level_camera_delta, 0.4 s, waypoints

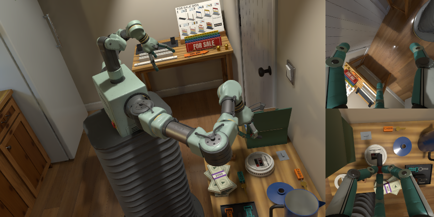R 192 897 963, 30 95 -6, -52 11 -85, 10, tips 0 -13 146, 12 6 146, -11 6 145. L -171 775 1582, 42 90 12, -40 30 -86, 142, tips 0 82 147, 71 -41 147, -71 -41 147. Base. Camera 1940, -12 58 81, 98 21 0

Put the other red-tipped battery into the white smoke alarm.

R520534496519549496490t500511494i487491491m512493493 L500500500500500500500 B500500500
